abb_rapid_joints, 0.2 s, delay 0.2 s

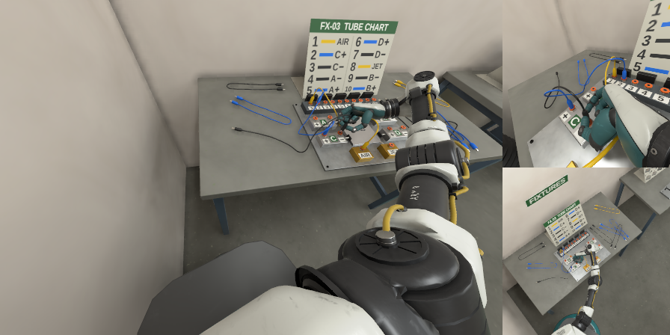R joints 43 70 41 113 -105 -28, 392 -583 67, -13 74 -66, 98 21 3, 3, tips 18 34 107, 18 57 108, 7 46 63, -10 44 55, -22 42 51. Torso joints 208. Base. Head -27 48. Camera 142 -42 487, 46 -30 -84, -45 -89 7
MoveAbsJ [42.9,70.3,40.7,113.3,-104.6,-28.4], vmax, fine, tool0;
g_MoveTo 2.6;
Set_thumb [17.6,33.8,106.8];
Set_index [18.3,57.2,108.3];
Set_middle [6.6,45.6,62.8];
Set_ring [-9.9,43.6,55.4];
Set_little [-21.8,41.6,50.8];
Set_torso [207.6];
Set_base [0.0,0.0,0.0];
Set_head [-26.9,48.0];

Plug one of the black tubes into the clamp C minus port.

MoveAbsJ [43.6,69.7,39.5,112.4,-105.1,-29.0], vmax, fine, tool0;
g_MoveTo 0.0;
Set_thumb [17.8,40.8,102.9];
Set_index [19.3,50.2,104.3];
Set_middle [6.6,45.6,62.9];
Set_ring [-10.1,43.1,55.9];
Set_little [-21.5,41.6,50.9];
Set_base [0.1,0.1,0.0];
